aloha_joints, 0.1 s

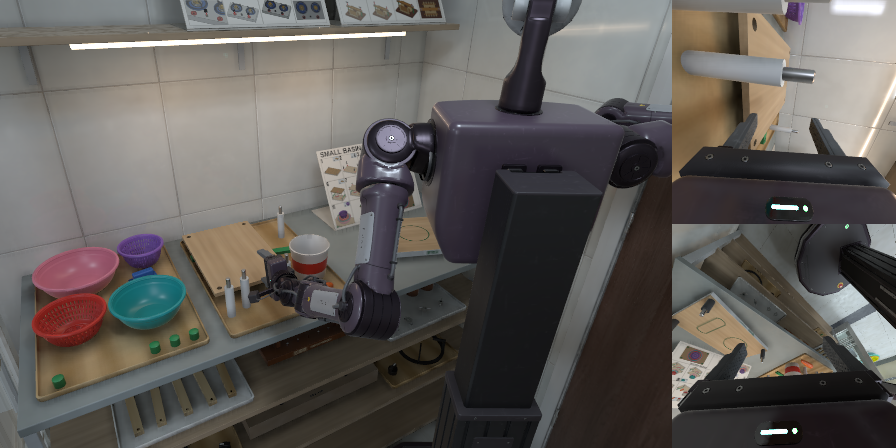R joints 3 102 -4 137 -58 20 62, 341 -231 298, 8 41 -91, -98 18 0, 110. L joints -46 6 24 103 12 13 -63, 323 516 102, 85 50 -19, 16 10 98, 75. Torso joints 857. Base. Camera -746 338 823, 88 -2 -48, -1 -100 2
[-0.796, 0.097, 0.415, 1.795, 0.210, 0.220, -1.102, 0.68, 0.054, 1.782, -0.068, 2.392, -1.018, 0.352, 1.090, 1.00, 0.857, 0.000, 0.000, 0.000]

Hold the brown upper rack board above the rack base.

[-0.719, 0.092, 0.397, 1.629, 0.244, 0.403, -1.110, 0.68, 0.051, 1.782, -0.066, 2.392, -1.017, 0.352, 1.090, 1.00, 0.857, 0.000, 0.000, 0.000]
